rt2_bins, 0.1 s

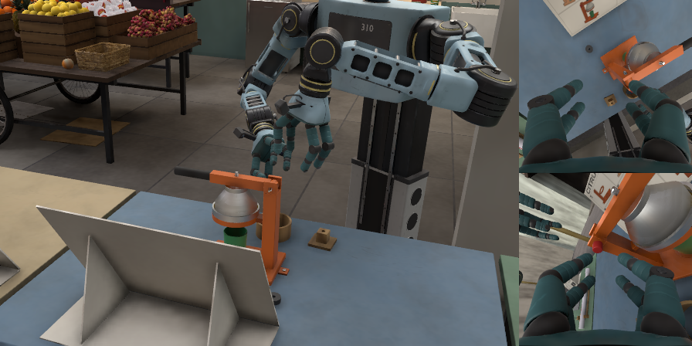R 409 23 212, 52 81 -26, 25 -44 -87, 32, tips 18 -24 131, 19 24 131, -19 23 131, -19 -23 131. L 484 165 317, 7 -16 -99, -2 -99 15, 61, tips 19 39 131, 19 -38 131, -19 -39 131, -19 39 131. Base. Camera 1237 859 719, -63 -67 -40, -74 67 3

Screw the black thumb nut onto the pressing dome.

0 126 115 128 128 128 128 181 128 128 128 128 128 128 128 128 128 128 128 128 136 130 111 130 132 154 115 128 128 128 128 128 128 128 128 128 128 128 128 128 128 128
